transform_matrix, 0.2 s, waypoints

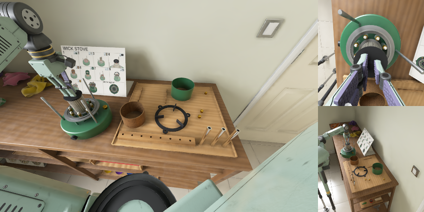R 737 120 208, 0 1 -100, 88 -48 0, 12. Base. Head -28 46. Camera 227 -38 507, 61 -33 -72, -47 -88 0
matrix: 0.481 0.877 0.003 0.737 0.877 -0.481 0.008 0.120 0.009 -0.001 -1.000 0.208; gripper: 0.012
base: 0.000 0.000 0.000
head: -0.488 0.803

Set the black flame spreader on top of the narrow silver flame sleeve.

matrix: 0.481 0.877 0.004 0.737 0.877 -0.481 0.004 0.121 0.006 0.002 -1.000 0.203; gripper: 0.007
